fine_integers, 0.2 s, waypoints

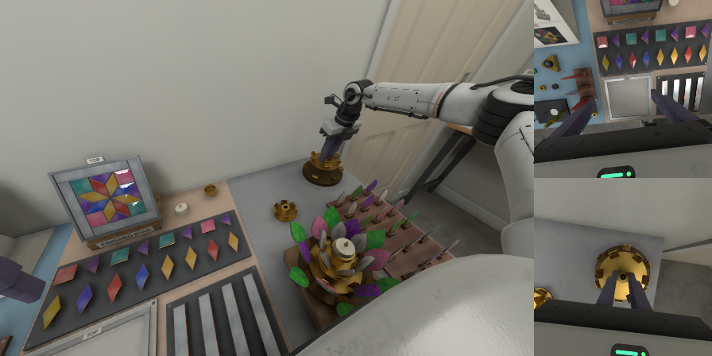R 564 -506 76, 21 0 -98, -5 -100 -1, 26. L 350 269 219, 0 0 -100, 0 -100 0, 128. Base. Camera 146 -38 477, 67 -33 -66, -44 -90 0
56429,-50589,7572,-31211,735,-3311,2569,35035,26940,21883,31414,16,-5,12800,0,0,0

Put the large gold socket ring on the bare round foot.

56378,-50565,7085,-31211,735,-3330,1209,35016,26955,21887,31411,21,0,12800,10,5,-5
